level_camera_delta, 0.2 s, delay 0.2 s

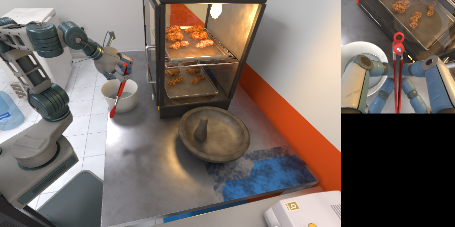R -181 421 687, 46 78 44, 38 28 -88, 19, tips 0 -20 152, 18 0 152, 0 19 152, -20 0 151. Camera 670, 3 69 72, 100 -4 0

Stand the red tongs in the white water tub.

R500461593522519496485t501520488i471492480m504491496r519491489
